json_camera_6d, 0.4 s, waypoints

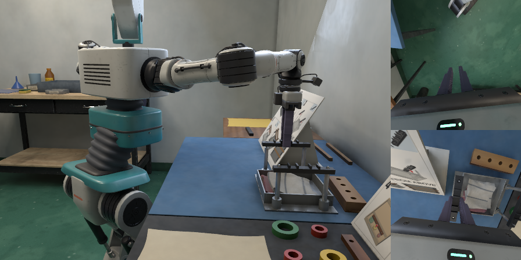R 291 39 964, -1 97 22, -8 22 -97, 21. L -278 -98 1530, -5 89 45, -98 3 -17, 19. Base. Camera 1180, 0 -97 -23
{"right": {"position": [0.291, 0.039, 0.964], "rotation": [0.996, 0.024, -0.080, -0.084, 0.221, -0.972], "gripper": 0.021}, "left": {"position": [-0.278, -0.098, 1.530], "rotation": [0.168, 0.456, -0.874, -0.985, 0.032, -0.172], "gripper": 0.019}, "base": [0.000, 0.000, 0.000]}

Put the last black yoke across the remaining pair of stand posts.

{"right": {"position": [0.291, 0.045, 0.965], "rotation": [0.997, 0.024, -0.080, -0.083, 0.222, -0.972], "gripper": 0.000}, "left": {"position": [-0.279, -0.099, 1.530], "rotation": [0.168, 0.456, -0.874, -0.984, 0.032, -0.173], "gripper": 0.019}, "base": [0.000, 0.000, 0.000]}
